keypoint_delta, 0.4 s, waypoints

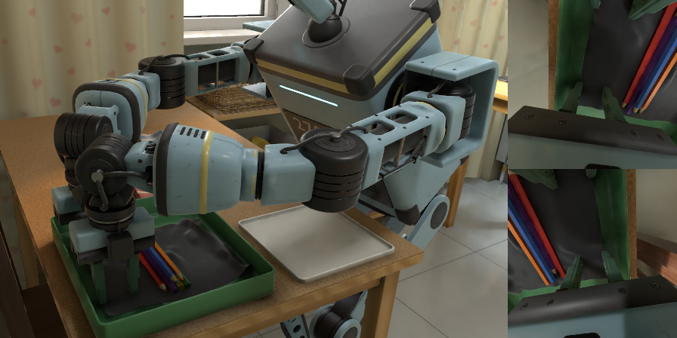R -247 486 739, 1 100 -1, -85 1 -52, 36. L -186 486 636, 0 100 0, 86 0 52, 37. Base. Camera 506, 2 40 92, 100 -5 0

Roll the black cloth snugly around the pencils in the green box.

R500502500500500500500500500 L500502500 B500500500
